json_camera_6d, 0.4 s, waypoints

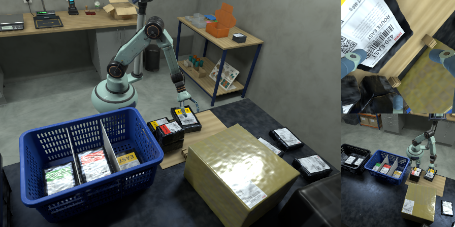R 123 -4 1554, 33 94 11, 51 -8 -85, 104, tips 0 -60 146, 52 30 146, -52 29 147. Base. Camera 1104, 8 -77 -63
{"arm": {"position": [0.123, -0.004, 1.554], "rotation": [0.793, -0.335, 0.508, 0.513, -0.081, -0.854], "gripper": 0.104, "thumb": [0.000, -0.060, 0.146], "index": [0.052, 0.030, 0.146], "middle": [-0.052, 0.029, 0.147]}, "base": [0.000, 0.000, 0.000]}

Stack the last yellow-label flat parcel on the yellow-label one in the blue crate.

{"arm": {"position": [0.077, -0.096, 1.684], "rotation": [0.940, -0.147, 0.308, 0.296, -0.092, -0.951], "gripper": 0.104, "thumb": [0.000, -0.060, 0.146], "index": [0.052, 0.030, 0.146], "middle": [-0.052, 0.030, 0.147]}, "base": [0.000, 0.000, 0.000]}
